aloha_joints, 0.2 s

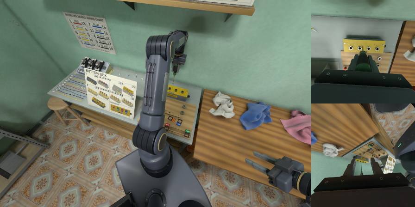R joints 25 24 31 114 18 45 80, 407 -77 1033, 0 70 -71, -100 0 0, 45. L joints 33 34 -7 59 -11 76 1, 467 565 1026, 0 -3 -100, 60 -80 2, 29. Torso joints 555. Base. Head 60 55. Camera 9 63 1558, 29 49 -82, 86 -50 0
[0.570, 0.602, -0.116, 1.027, -0.196, 1.318, 0.019, 0.26, 0.443, 0.427, 0.537, 1.982, 0.311, 0.786, 1.398, 0.41, 0.555, 0.000, 0.000, 0.000, 1.043, 0.964]

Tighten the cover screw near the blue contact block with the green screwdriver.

[0.473, 0.609, -0.213, 1.046, -0.138, 1.294, 0.540, 0.00, 0.444, 0.427, 0.537, 1.983, 0.311, 0.785, 1.397, 0.41, 0.555, 0.000, 0.000, 0.000, 1.043, 0.964]
